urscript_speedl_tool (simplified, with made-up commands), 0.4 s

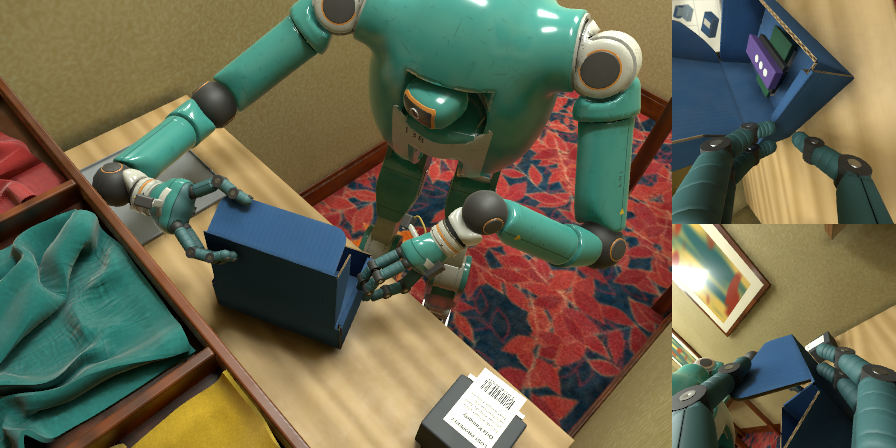R -140 672 540, 89 -9 -44, -30 61 -73, 71, tips 0 -45 146, 12 43 146, -12 44 146. L 84 829 527, -73 63 -24, 60 77 19, 16, tips 0 17 145, 12 -17 147, -12 -15 147. Base. Camera 1669, 2 77 63, 100 -2 0

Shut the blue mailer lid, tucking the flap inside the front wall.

right: speedl(in_tool([-0.113, -0.044, -0.004, -0.03, -0.58, -0.71]), a=5)
right: rq_move(112)
right: set_thumb([0.000, 0.000, 0.000])
right: set_index([0.000, 0.000, 0.000])
right: set_middle([0.000, 0.000, 0.000])
left: speedl(in_tool([0.000, 0.000, 0.000, 0.00, 0.00, 0.00]), a=5)
left: rq_move(252)
left: set_thumb([0.000, 0.000, 0.000])
left: set_index([0.000, 0.000, 0.000])
left: set_middle([0.000, 0.000, 0.000])
set_base([0.000, 0.000, 0.000])
